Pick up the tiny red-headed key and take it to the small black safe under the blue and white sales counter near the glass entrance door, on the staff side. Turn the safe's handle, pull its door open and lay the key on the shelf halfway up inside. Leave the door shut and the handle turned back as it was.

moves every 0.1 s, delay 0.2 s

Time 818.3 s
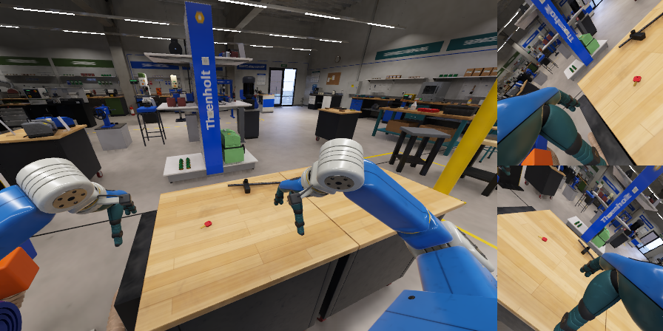C526 R526580338500600500468500595096t515488623i521606624m504606625e603578309 L414587336500600500532500405096t515512623i521394624m504394625e373574254 E481526

R500499499 L500499499
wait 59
R500498499 L500498499
R500494499e500496500 L500494499e500496500
R500488499e500489500 L500488499e500489500
R500480498e500482500 L500480498e500482500
R500475498e499477501 L500475498e500478501
R500469498e498474503 L500469499e501474502
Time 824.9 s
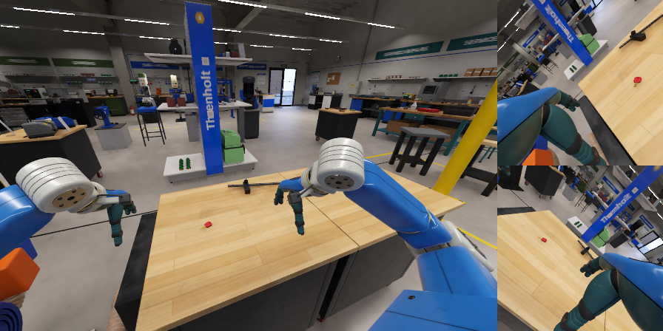C526 R526580338500600500468500595096t515488623i521606624m504606625e603578309 L414587336500600500532500405096t515512623i521394624m504394625e373574254 E481526

R500471499e499474502 L500470499e501474502
R500472499e499475501 L500472499e500475501
R500474499e500476500 L500475499e500476500
R500474499e500475500 L500474499e500476501
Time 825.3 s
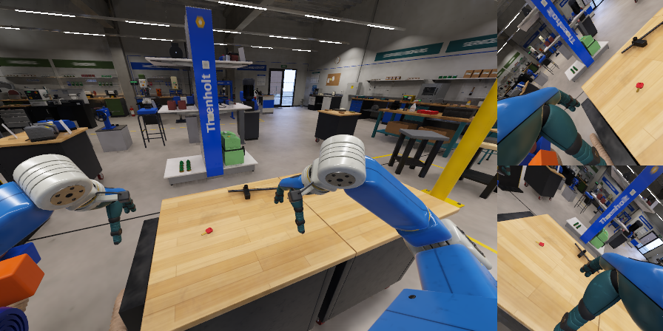C526 R526578338500600500468500595096t515488623i521606624m504606625e602577310 L414585336500600500532500405096t515512623i521394624m504394625e373573255 E481526

R500476499e500477500 L500476498e500477500
R500477499e500478500 L500477498e500478500
R500477498e500479500 L500478499e500479500
R500476498e500478500 L500477499e501478501
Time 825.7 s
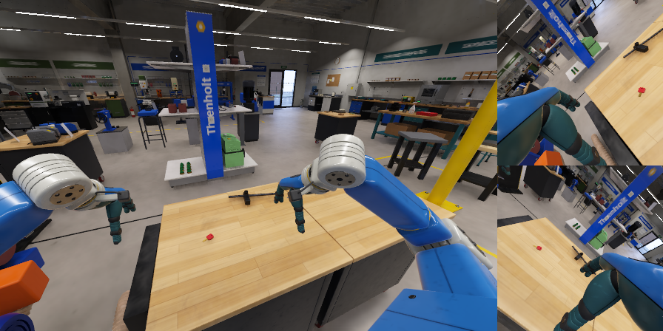C526 R526578338500600500468500595096t515488623i521606624m504606625e602577310 L414585336500600500532500405096t515512623i521394624m504394625e373573254 E481526

R500478499e500479499 L500478499e500479500
R500484499e501483497 L500483499e500482499
R500491499e501491498 L500491499e500490499
hold
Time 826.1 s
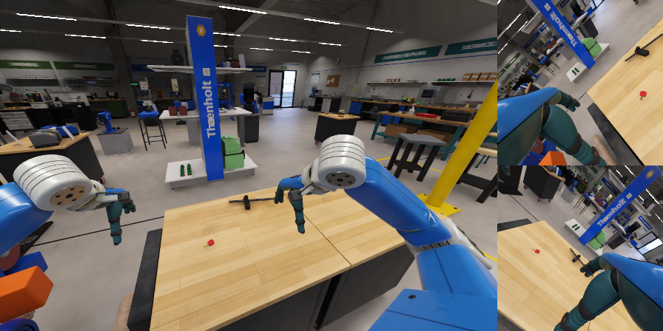C526 R526578338500600500468500595096t515488623i521606624m504606625e602578309 L414585336500600500532500405096t515512623i521394624m504394625e373574254 E481526

hold
R500498499
hold
hold
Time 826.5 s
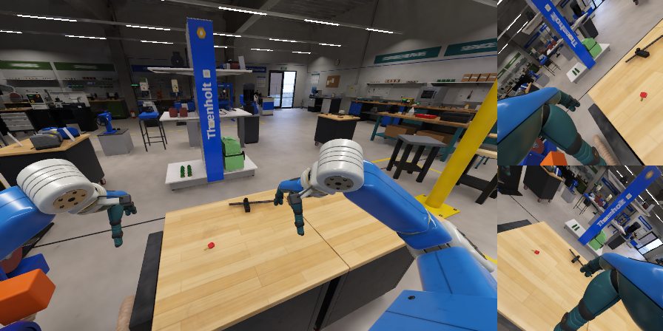C526 R526580338500600500468500595096t515488623i521606624m504606625e603579309 L414587336500600500532500405096t515512623i521394624m504394625e373574254 E481526

hold
hold
hold
hold
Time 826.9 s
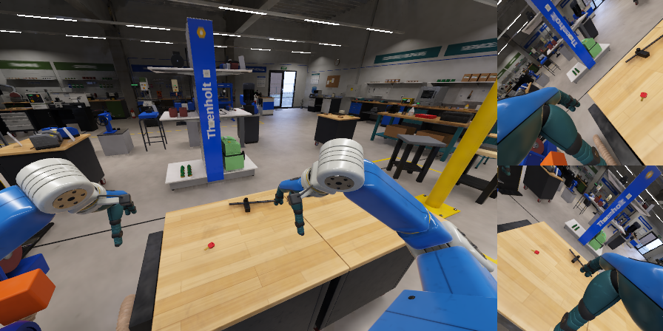C526 R526580338500600500468500595096t515488623i521606624m504606625e603578309 L414587336500600500532500405096t515512623i521394624m504394625e373574254 E481526

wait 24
Ri499500500m500495500
Ri497500500m500471496
Ri495500500m501446477
Ri495500500m502447460
Rm502468455
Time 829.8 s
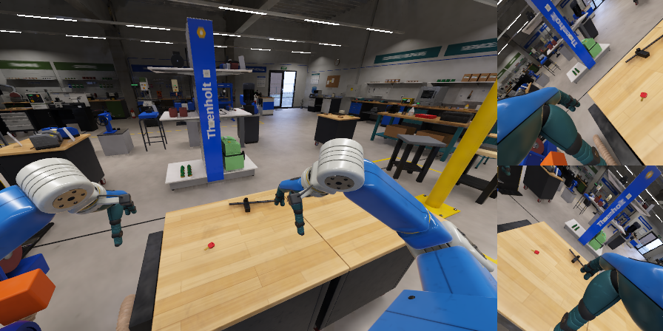C526 R526580338500600500468500595094t515488623i519606624m504587624e603578309 L414587336500600500532500405096t515512623i521394624m504394625e373574254 E481526

Rm501489471
hold
Rm500500496
hold
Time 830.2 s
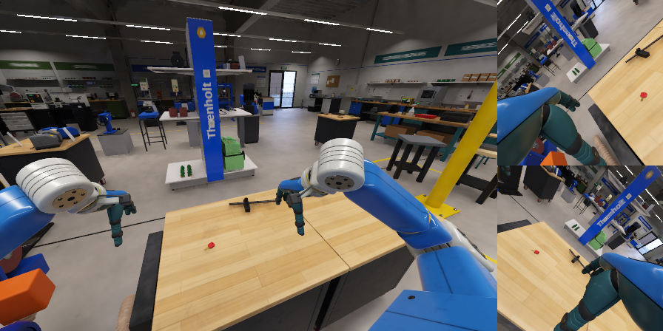C526 R526580338500600500468500595072t515488623i515605624m506544576e603578309 L414587336500600500532500405096t515512623i521394624m504394625e373574254 E481526

hold
R495504502501499499500t500503501i500494501e502492500
R488510506502498497500t500512501i500483498e502485503
R477519512504496494500t500511501i500484497e495481510
R469526517505495492500t500512500i500485489e483491518
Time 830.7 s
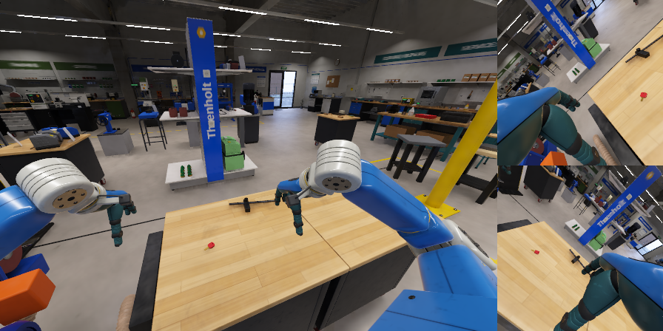C526 R525581338501600500468500595068t515489623i515601625m506544574e603577309 L414587336500600500532500405096t515512623i521394624m504394625e373574254 E481526

R463532520506494491500t500509496i501487485
R460535521507493491500t500511489i501489487
R459535521507493490500t500512483i500497493 L500499499
R460535521507493490500t500510486i500498499
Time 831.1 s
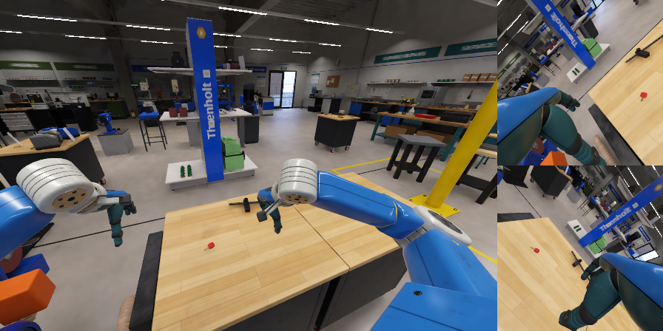C526 R513592346512599507461498592041t515505623i516578611m506544574e597574315 L414587336500600500532500405096t515512623i521394624m504394625e373574254 E481526

R461535520507493490500t500507496i500497499
R461535520507493491500t500506503i502489497m500500498
R461535521507493491500t500503498i500498500m500499500
R460535522507493490500t501500496m500500501
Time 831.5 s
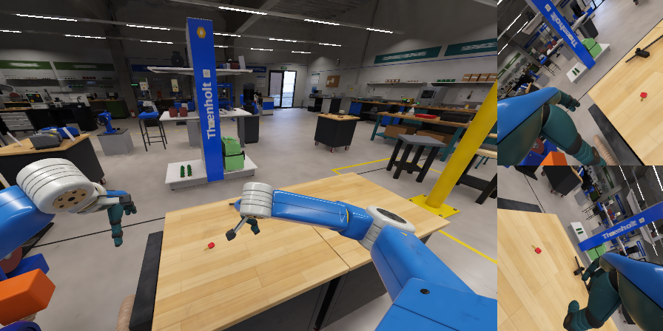C526 R498607355526595518452497588027t516517609i516574607m506544574e581580323 L414587336500600500532500405096t515512623i521394624m504394625e374574254 E481526

R460536521507493490500t500498496
R460535521507493490500t501501498i500501500
R461535521507493491500t500502500i500501500
R461535521507493491500
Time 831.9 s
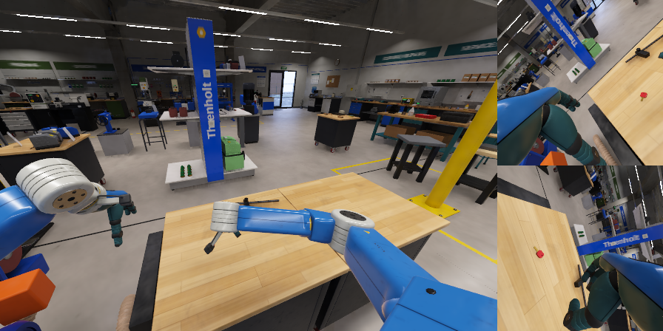C526 R483622365537589529444497583025t516518607i517573608m506544574e564585327 L414587336500600500532500405096t515512623i521394624m504394625e374574254 E481526

R462535521507493491500
R462536521507493491500
R464535520507493491500
R468534518506494492500
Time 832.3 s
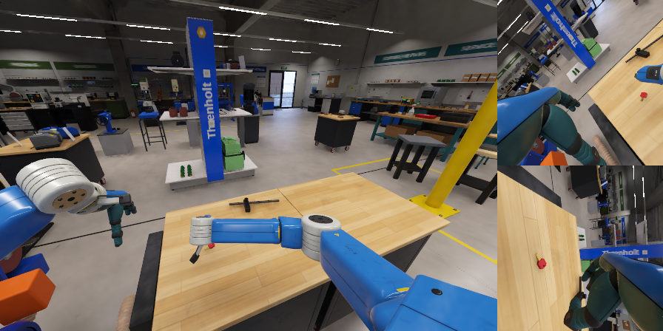C526 R468636375546579540436498577023t516521607i517573608m506544575e547589327 L414587336500600500532500405096t515512623i521394624m504394625e374574254 E481526

R479533515504495495500
R491532512502497497500
R502530509
R507526507
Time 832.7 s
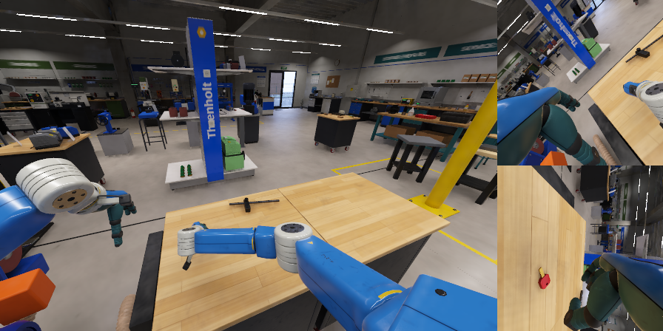C526 R457650383551571549431500572023t516521607i517574608m506544575e530592323 L414587336500600500532500405096t515512623i521394624m504394625e374574254 E481526

R508520505
R505513503
R502506501
hold
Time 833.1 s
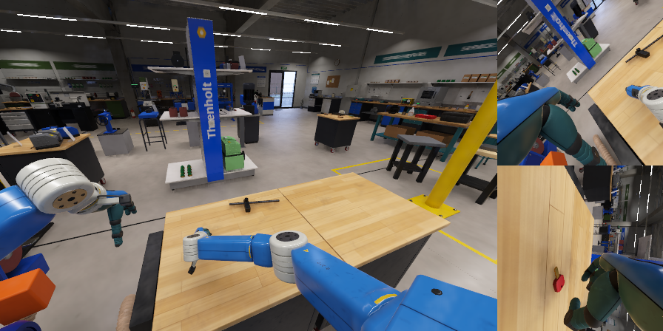C526 R459660386551571549430501572023t516521607i517574608m506544575e526596319 L414587336500600500532500405096t515512623i521394624m504394625e374574254 E481526

hold
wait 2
R502498499
hold
hold
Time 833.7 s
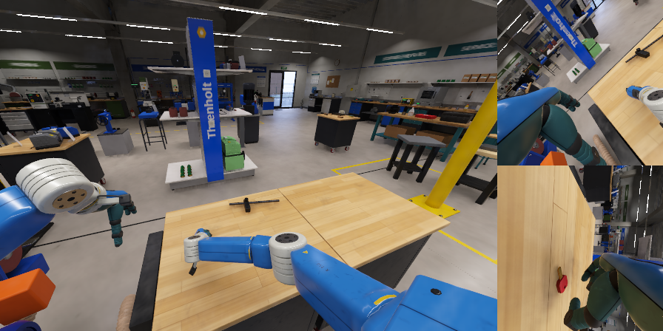C526 R459661386551571549430500572023t516521607i517574608m506544575e526597319 L414587336500600500532500405096t515512623i521394624m504394625e374574254 E481526

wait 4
R501499500
R501500500
R501502500501500500500
R501503500
R500504500
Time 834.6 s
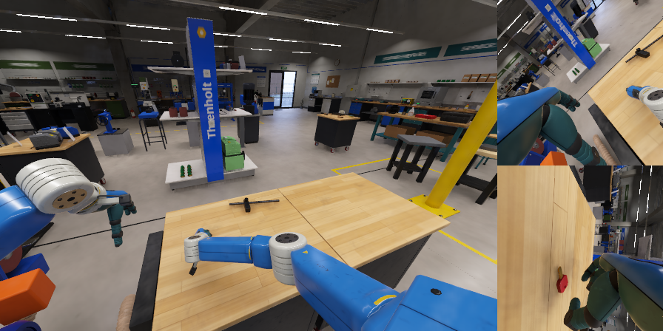C526 R459662386551571549430500572023t516521607i517574608m506544575e526597319 L414587336500600500532500405096t515512623i521394624m504394625e374574254 E481526

R500504500
R500504500
R501504501
R501504500
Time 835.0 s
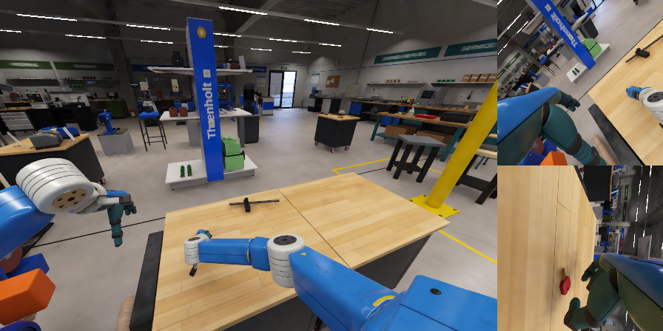C526 R458664387551570550430500572023t516521607i517574608m506544575e524598318 L414587336500600500532500405096t515512623i521394624m504394625e374574254 E481526

R501504500500499500500
R500504500
R501504500
R501504499
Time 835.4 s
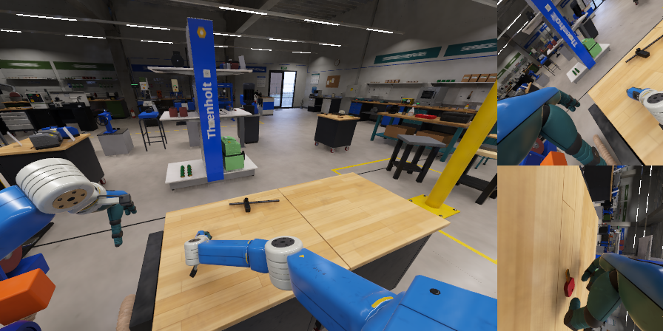C526 R458666387551570550430500572023t516521607i517574608m506544575e523599317 L414587336500600500532500405096t515512623i521394624m504394625e374574254 E481526

R501498499
hold
Rt502499500
hold
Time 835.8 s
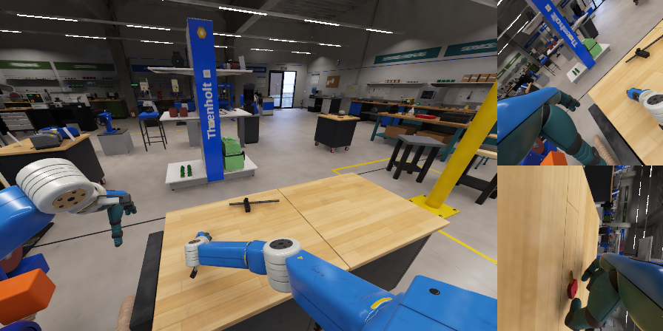C526 R458667387551570550430500571023t515521606i517574608m506544575e522599316 L414587336500600500532500405096t515512623i521394624m504394625e374574254 E481526

hold
hold
hold
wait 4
Rt500500501
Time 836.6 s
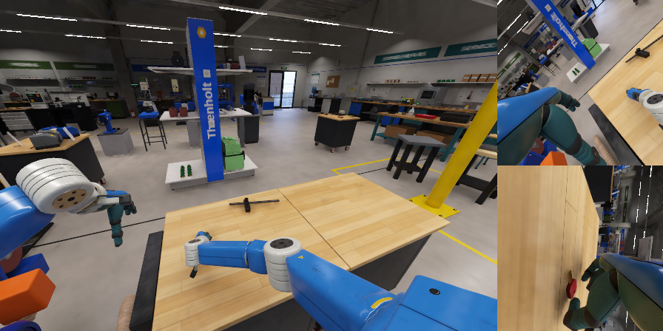C526 R458667387551570550430500571024t517520606i517574608m506544575e523599316 L414587336500600500532500405096t515512623i521394624m504394625e374574254 E481526

hold
hold
hold
hold
hold
Rt500501500
hold
Rt500500499
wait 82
R502497499
R502496499
R502496497
R502497495
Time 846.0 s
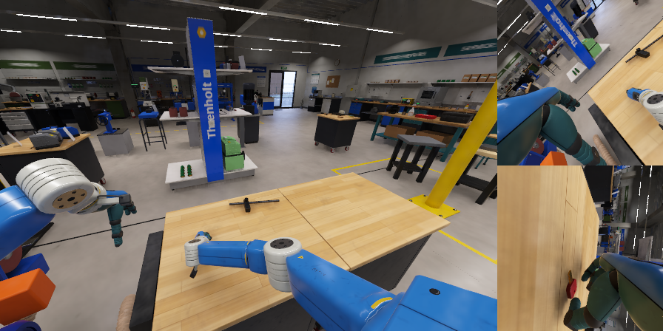C526 R458667387550570550430500571023t516520606i517574608m506544575e523599316 L414587336500600500532500405096t515512623i521394624m504394625e374574254 E481526

R502499495
R502500496
R502501497
R501502498
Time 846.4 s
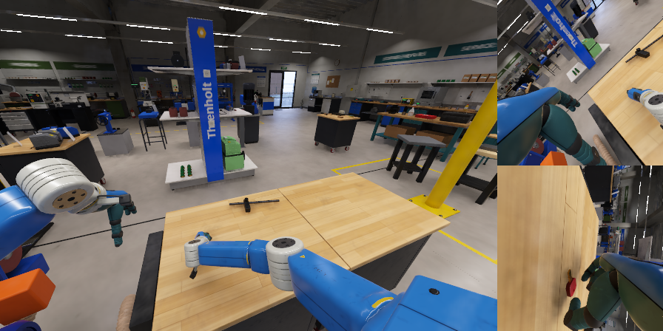C526 R458666386550570550430500571023t516520606i517574608m506544575e524599317 L414587336500600500532500405096t515512623i521394624m504394625e374574254 E481526

R501504499
R501504499
R501504499
R501504499
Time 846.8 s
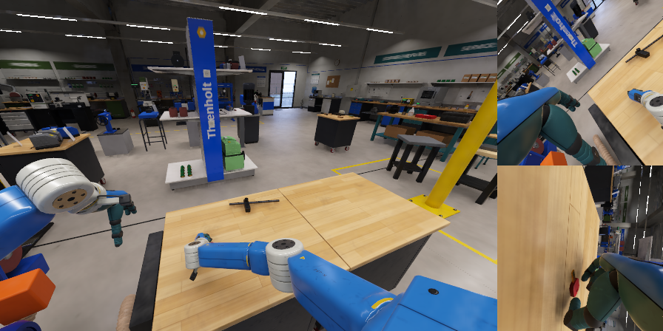C526 R458667385551570550430500571023t516520606i517574608m506544575e524600316 L414587336500600500532500405096t515512623i521394624m504394625e374574254 E481526

R502504499
R502498499t500500501
hold
hold
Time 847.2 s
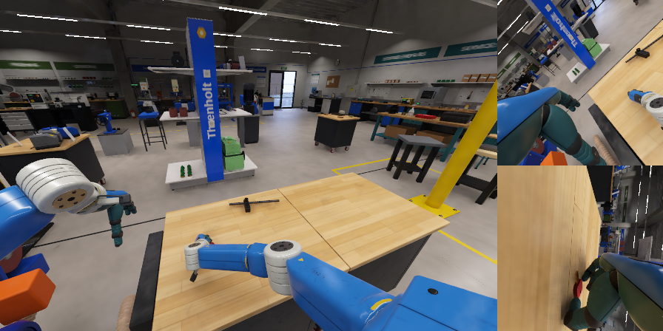C526 R458669386550570550430500571023t516520606i516574607m506544575e523601316 L414587336500600500532500405096t515512623i521394624m504394625e374574254 E481526

hold
hold
Rt501500500
hold
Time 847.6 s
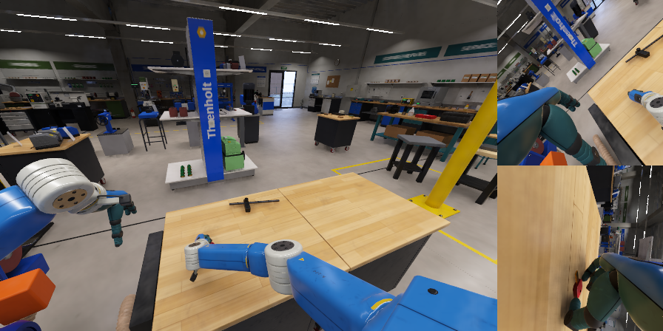C526 R458669385550570550430500571023t516520606i517574608m506544575e523601316 L414587336500600500532500405096t515512623i521394624m504394625e374574254 E481526

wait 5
Rt501500500
hold
hold
hold
Rt501505500i500495500
hold
Ri501495500
Ri501495500
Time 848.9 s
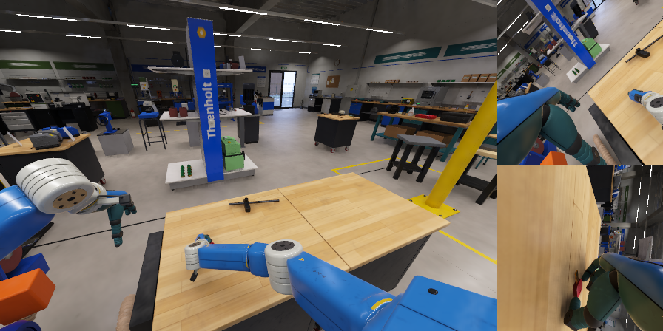C526 R458669385551570550430500571020t517522606i517571608m506544575e523601316 L414587336500600500532500405096t515512623i521394624m504394625e374574254 E481526

Rt500502500i500495500
Ri500495500
Rt500503500i500495500
R501500500t500499500i500499500
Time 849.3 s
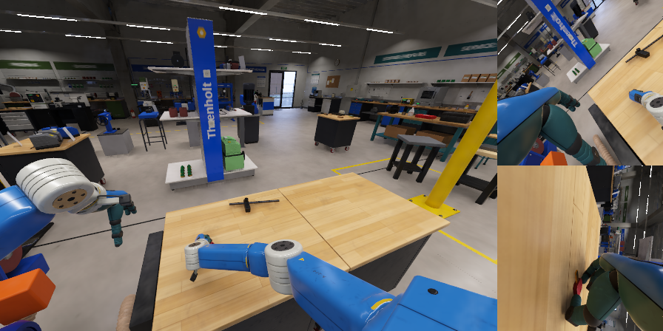C526 R458669385550570550430500571014t517526606i517565608m506544575e523601316 L414587336500600500532500405096t515512623i521394624m504394625e374574254 E481526

Rt500501499i500498499m500500498
R502500499t501502499m500500497
Rt501504499i501496499m500500497
Rm500500497
Rm500500497
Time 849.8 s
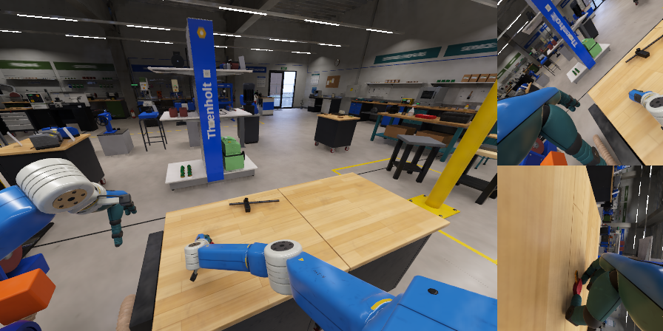C526 R458669386550570550430500571013t517526606i518564608m506544573e523601316 L414587336500600500532500405096t515512623i521394624m504394625e374574254 E481526

Rm500500497
Rm500500497
hold
Rm500500497
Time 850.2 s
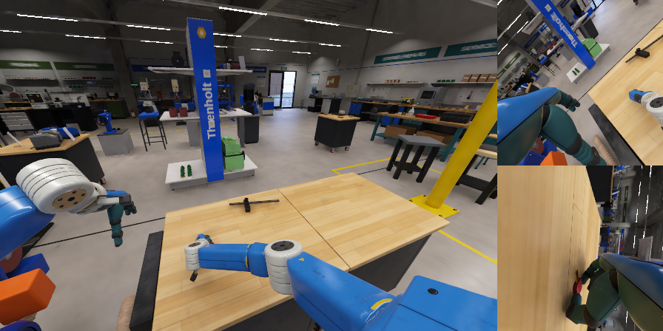C526 R458669386550570550430500571011t517528606i518564608m506544569e523601316 L414587336500600500532500405096t515512623i521394624m504394625e374574254 E481526

hold
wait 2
R501498500 L503501498501502502500t500497501i500503501m500504500
R501496500 L504503497502504505500t500489501i500512501m500512500
R501489500 L507506494504507508500t500488501m500512500
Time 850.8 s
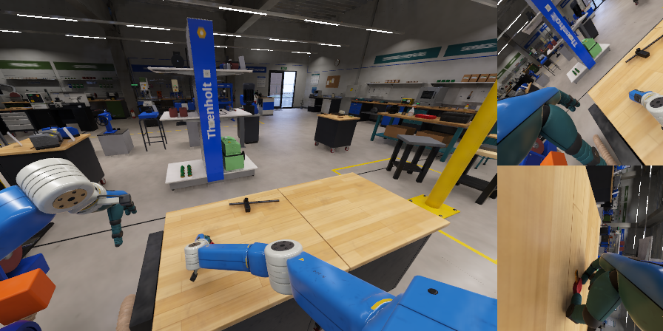C526 R458669386550570550430500571011t517528606i518565608m506544565e523601316 L414587336500600500532500405096t515512623i521394624m504394625e374574254 E481526

R502481499t499501499 L509509492506510511500t500488500i500512500m500512500
R502471498t499500499i500497498m500500501 L511512489507511513500t500489500i500510500m500512500
R503465497501500500500m500500502 L511512489507512514500t500496500i500503500m500502500
R509465493502497500500i500497499 L511512489507512514500t500483500i500511500m500506500
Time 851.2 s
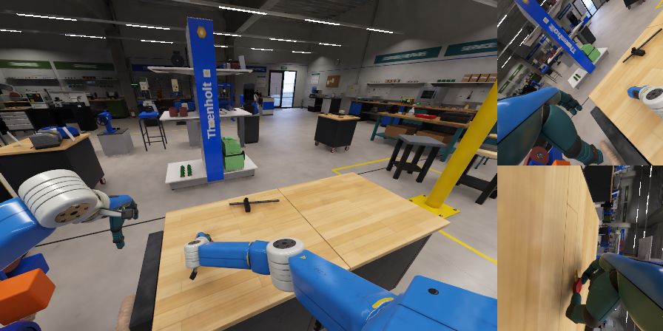C526 R458665385550570550430500571011t518528607i518564608m506544565e525599317 L416590334490599505523508403078t515500624i521407625m504407625e373575251 E481526

R517470487503493499500 L510513490507512515500t500496500i500502500m500502500
R528479480505489498500e549493512 L511513490507512514500t501483498i500510499m500508499
R536485473507486497500e557494509 L511513490507512514500t500504500i500498500m500502500
R541489469507484497500t500502500e561494505 L511512489507512514500i500498500
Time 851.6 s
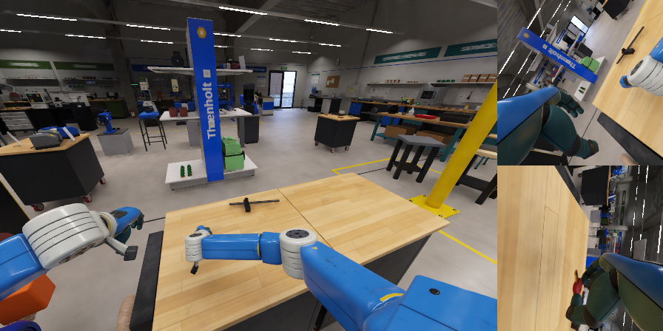C526 R461652383548569554427498568012t517527606i518564608m506544567e535596322 L419595330473594519503520402056t515486625i521418626m504414625e371577246 E481526

R542491467507484497500i501496498e560493500 L511513489506512514500
R542491468508483497500t501503499i501495498m500500499e559490496 L510513489507512514500m500499500
R541493468508483497500m500500498e557488492 L509514490507512514500
R542493468508483497500t500503498e556485489 L508514489507512514500
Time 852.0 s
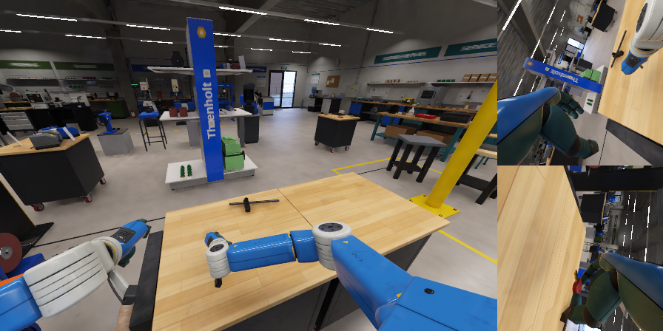C526 R475647372537561570414495550012t517527607i518564608m506544567e559593324 L422600327459585533482528406058t515489625i521416626m504416625e370579240 E481526

R541492469507484497500e553482486 L510514490506512514500e506532480
R536492473506486498500m500501499e545483485 L510512491506511512500e525572468
R530493477506488498500e537485486 L507510492505509510500e546596458
R526494479506489498500e533485485 L503509492505507509500e558590455
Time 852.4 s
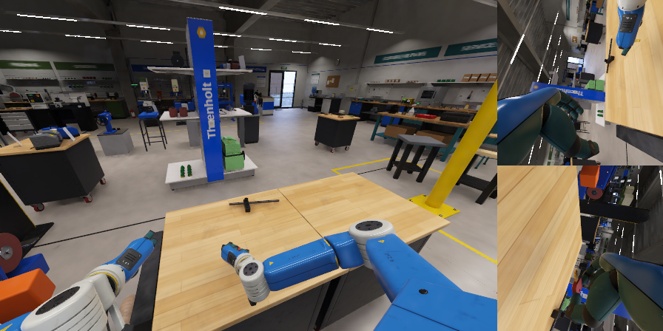C526 R491644360521552583404495528011t518528607i518564608m506544565e581587320 L425606324451572549460531414059t515490625i521416626m504416625e369585233 E481526

R531494477506487498500e537481481 L503510491506508511500e562573454
R537492474507485498500t499501499i500496499e542475474 L505513490507510513500e545543455
R540492471507484498500t499502499m500499501 L507514489507511515500e518513459
R538491472507485498500i501495498 L507513489507512515500e499494466
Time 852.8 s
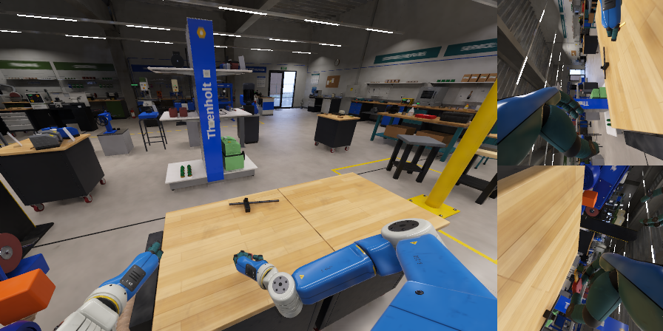C526 R502641351507544589401495510012t518528607i518564608m506545565e597581313 L427610321449562560446531422059t515490625i521416626m504416625e390619216 E481526

R530493477506488498500 L507515490507512514500e493489469
R520496484504491498500 L506515490507512514500e493489472
R509497492502495499500m500501499 L505515490507512514500
Rt500501499i501496499m500501500 L505515490507513514500
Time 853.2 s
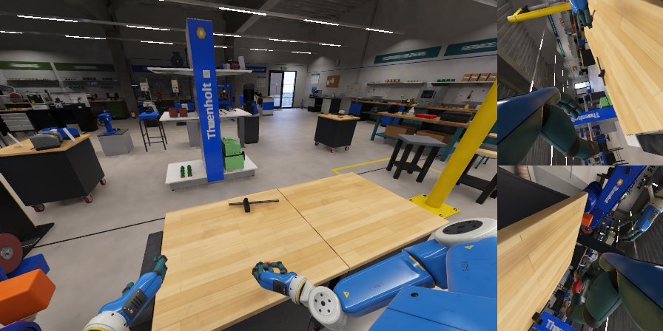C526 R516638341490536593401498490011t517528607i518564608m506544565e611569302 L429615318449544573428525435059t515490625i521416626m504416625e392621201 E481526

R500498500501500500500m500500501 L506515490507513514500
Rm500499502 L506514490507512514500
Rt499501499i500496498m500499502 L505514490507512513500
R500499499 L505513491507511513500
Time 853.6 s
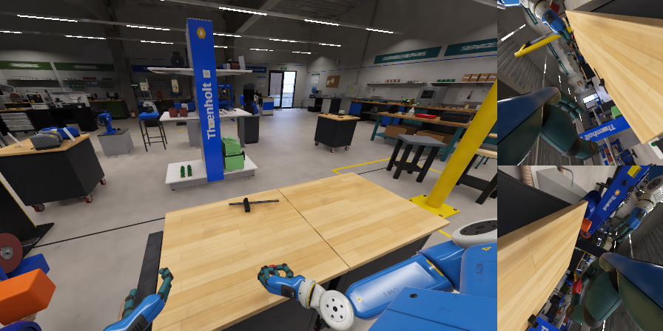C526 R518637339486535593401499485012t518528607i518564608m506545565e614567299 L433621315456527585414515451059t515490625i521416626m504416625e391616192 E481526

L504510493505509511500
L503507495504506507500
L502503496502504504500
hold
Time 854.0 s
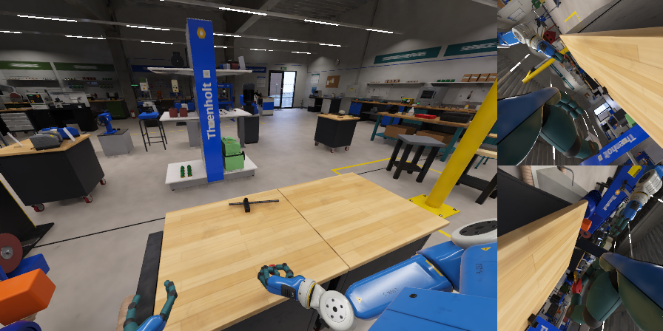C526 R518637339486534593401500485011t517527607i518564608m506544567e614567299 L435626312466511593406502465059t515490625i521416626m504416625e391614186 E481526

L500499499
hold
hold
hold
hold
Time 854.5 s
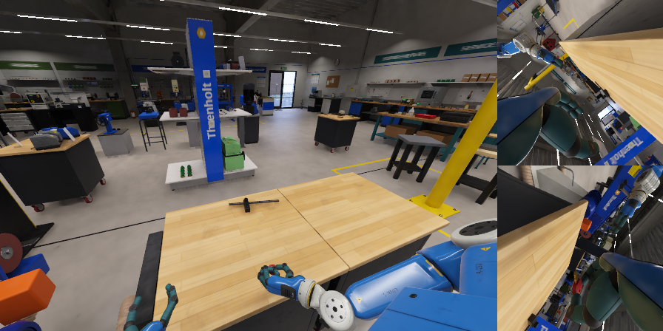C526 R518637339486534593401500485011t517527607i518564608m506544567e614567299 L436627311469509595405500468059t515490625i521416626m504416625e391614185 E481526

R500497498 L500497498
hold
hold
hold
hold
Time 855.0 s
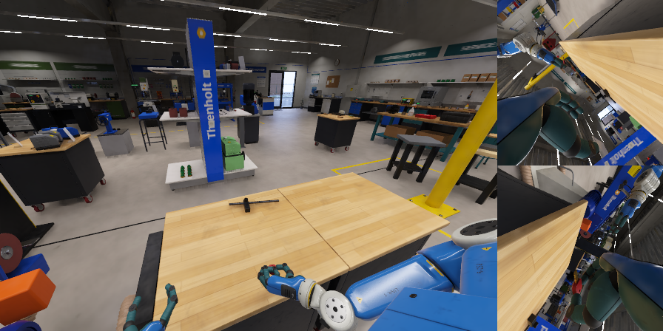C526 R518637339486534593401500485011t517527607i518564608m506544567e614567299 L436627311468509594405500468059t515490625i521416626m504416625e391614185 E481526

hold
hold
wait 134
B499498498
B494492489
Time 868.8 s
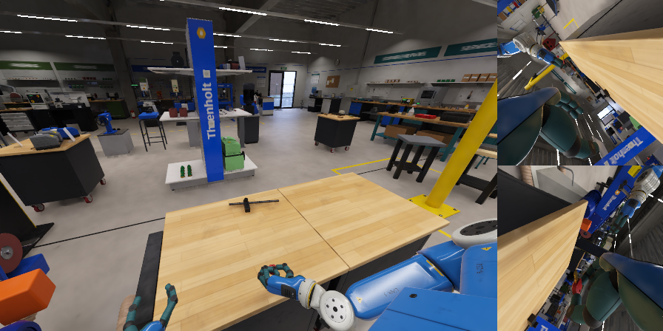C526 R518637339486534593401500485011t517527607i518564608m506544567e614567299 L436627311468509595405500468059t515490625i521416626m504416625e391614185 E481526

L501498499 B486483474
B477473459
B470465447
B464458437
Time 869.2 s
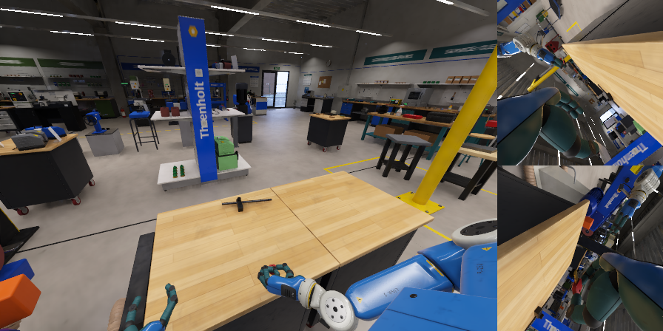C526 R520637339486534593401500485011t517527607i518564608m506544567e615567301 L437627311469509595405501468059t515490625i521416626m504416625e394613183 E481526

B461455430
B459453426
B459454427
L497499497 B461457431
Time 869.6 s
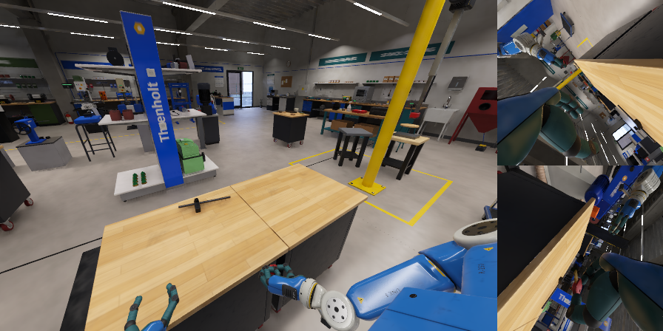C526 R519637339486534593401500485011t517527607i518564608m506544567e615566298 L437627311469509595405500468059t515490625i521416626m504416625e392614185 E481526

B465461438
B472468450
L495500499500500499500 B480476464
B489486479
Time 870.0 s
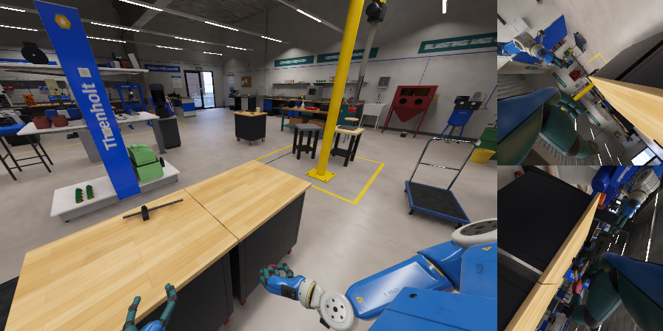C526 R517637339486534593401499485011t517527607i518564608m506544567e608567302 L435626311468508594405499468059t515490625i521416626m504416625e387614183 E481526

B498494491
B505495493
B511489488
B518481481
